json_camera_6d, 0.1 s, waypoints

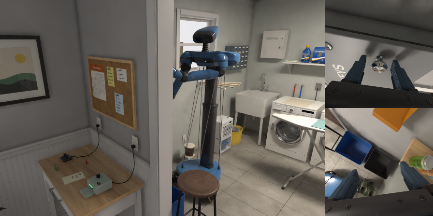R -175 3 2090, -23 97 0, -97 -23 4, 94. L -132 -397 1692, -38 27 -88, 0 96 29, 56. Camera 1770, 0 -95 -30
{"right": {"position": [-0.175, 0.003, 2.090], "rotation": [-0.035, -0.009, -0.999, -0.973, -0.227, 0.036], "gripper": 0.094}, "left": {"position": [-0.132, -0.397, 1.692], "rotation": [-0.925, -0.111, 0.364, 0.000, 0.956, 0.292], "gripper": 0.056}}

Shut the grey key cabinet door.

{"right": {"position": [-0.174, 0.003, 2.090], "rotation": [-0.035, -0.009, -0.999, -0.973, -0.227, 0.036], "gripper": 0.094}, "left": {"position": [-0.131, -0.396, 1.692], "rotation": [-0.922, -0.113, 0.370, 0.000, 0.956, 0.293], "gripper": 0.056}}
